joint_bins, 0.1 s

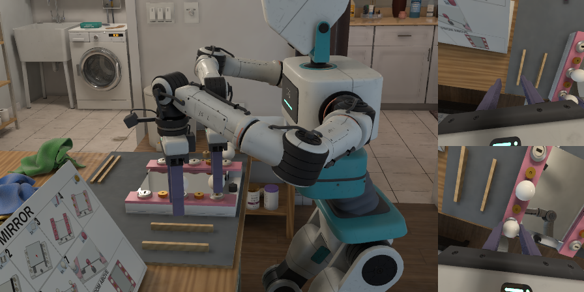R joints 103 -3 -92 90 -77 87 -89, 356 97 94, 0 0 -100, 2 -100 0, 43. L joints 96 58 -76 97 96 -108 -132, 460 320 155, 0 0 -100, 13 -99 0, 54. Torso joints 291. Base. Camera 430 1302 651, -6 -94 -35, -100 7 -2

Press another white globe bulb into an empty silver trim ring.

127 128 127 128 127 127 128 69 128 128 128 128 128 128 128 107 128 128 128 128
